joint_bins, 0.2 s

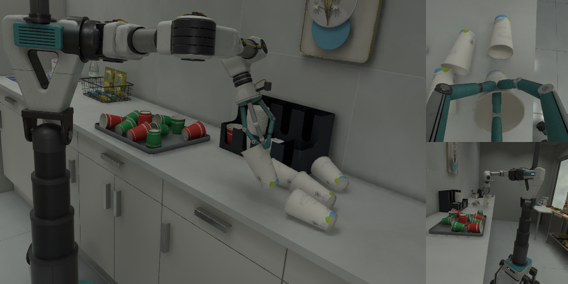R joints 80 142 -88 120 -114 91 47, -19 -697 1085, -31 -40 -86, -42 87 -25, 2, tips 0 -8 198, 7 3 198, -5 3 199. Torso joints 473. Base. Camera -1255 -539 1486, 95 0 -31, 3 -100 8

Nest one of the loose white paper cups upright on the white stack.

129 128 135 126 134 131 131 0 128 128 128 128 128 128 128 128 128 128 128 128 128
